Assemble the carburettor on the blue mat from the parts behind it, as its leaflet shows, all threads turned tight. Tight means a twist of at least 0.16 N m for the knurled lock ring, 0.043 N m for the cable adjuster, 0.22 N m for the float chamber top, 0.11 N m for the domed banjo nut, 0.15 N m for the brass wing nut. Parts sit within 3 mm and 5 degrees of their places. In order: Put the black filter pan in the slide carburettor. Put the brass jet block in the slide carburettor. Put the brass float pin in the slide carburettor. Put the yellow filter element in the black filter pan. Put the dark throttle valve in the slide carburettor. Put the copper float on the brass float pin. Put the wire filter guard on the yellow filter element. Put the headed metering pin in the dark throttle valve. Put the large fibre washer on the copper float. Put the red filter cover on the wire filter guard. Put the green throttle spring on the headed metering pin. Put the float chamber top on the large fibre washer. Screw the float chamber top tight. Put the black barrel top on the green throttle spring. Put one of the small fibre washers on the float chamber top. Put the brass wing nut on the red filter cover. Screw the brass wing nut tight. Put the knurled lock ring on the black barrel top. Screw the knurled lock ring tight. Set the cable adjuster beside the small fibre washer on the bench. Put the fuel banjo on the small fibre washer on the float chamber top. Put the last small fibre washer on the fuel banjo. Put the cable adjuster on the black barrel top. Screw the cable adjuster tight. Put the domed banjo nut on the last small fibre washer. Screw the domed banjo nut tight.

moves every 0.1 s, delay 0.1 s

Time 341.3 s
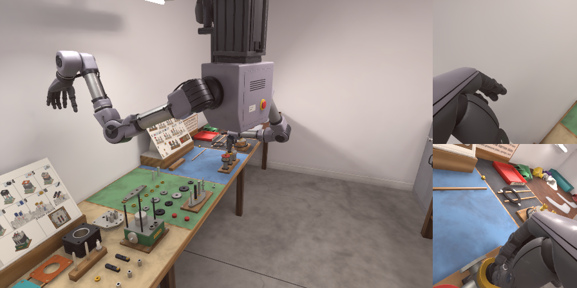C521 R523672675499600500509500600007t515532624i521554625m505554625r488542556l472539552e584622597 L340567529500600500580500440096t515512623i526395624m505394625r484394622l460398603e403584497

R502500501500553499500
R502500500499554498500
R502500500499552498500
R502500499499552499500
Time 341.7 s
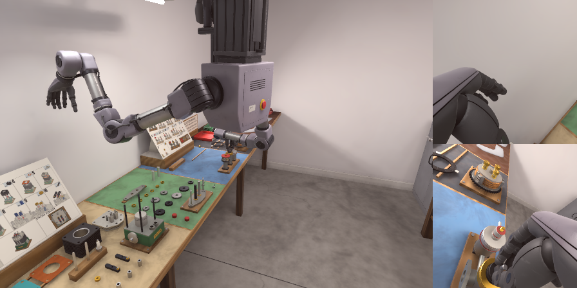C521 R523672675499600501576500565007t515532624i521554625m505554625r488542556l472540552e561629598 L340567529500600500580500440096t515512623i526395624m505394625r484394622l460398603e403584497

R501500499499540499500
R501500499498520498500
R501500499498505499500
hold
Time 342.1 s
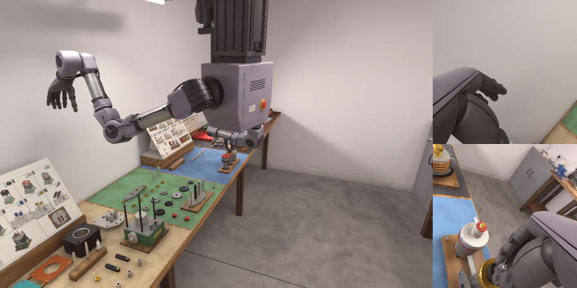C521 R524672675499600501594500534007t515532624i521554625m505554625r488542556l472540552e553629603 L340567529500600500580500440096t515512623i526395624m505394625r484394622l460398603e403584497

R501500500m500496498r500501500l500501499
R500500500499501499500t501507498i500497499m500498499
R500500499499502499500t500499500i500501500m500501500r500499500l500499500
R499500499499503500500r500499500l500499501
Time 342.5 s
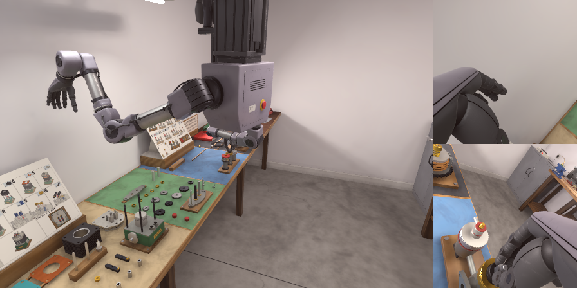C521 R524672675500600501595500533008t514531624i521554625m505555625r488543556l472540551e552629603 L340567529500600500580500440096t515512623i526395624m505394625r484394622l460398603e403583497

R498500499499504500500i500501500m500501500
R498500499499504500500t500499500m500501500
R498500499500503500500i500501500m500501500
R499500500500488500500t500495500i501506500m500506500r500500501l500500501
